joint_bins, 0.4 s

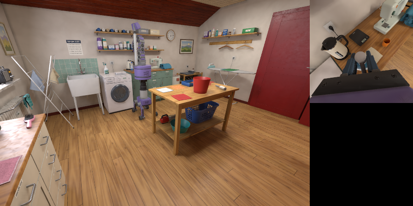R joints -7 1 4 30 108 -13 93, 549 -100 490, 59 -44 -67, -59 -81 1, 30. Torso joints 183. Base. Camera -2443 1088 553, 81 -45 -38, -49 -87 -1

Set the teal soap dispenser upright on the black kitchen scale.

127 128 128 128 128 128 128 40 128 157 97 134
